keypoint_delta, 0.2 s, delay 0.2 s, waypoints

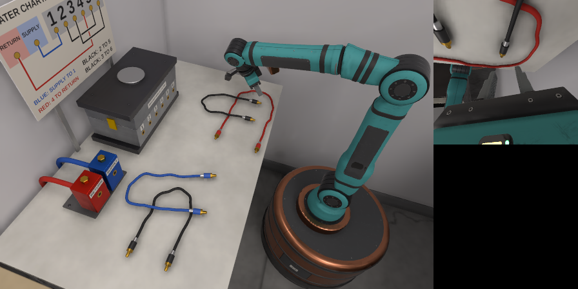R 229 738 960, 52 85 12, -23 0 97, 40. Camera 821, 5 76 65, 100 -6 0

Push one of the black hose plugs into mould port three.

R500537511501497483515497486
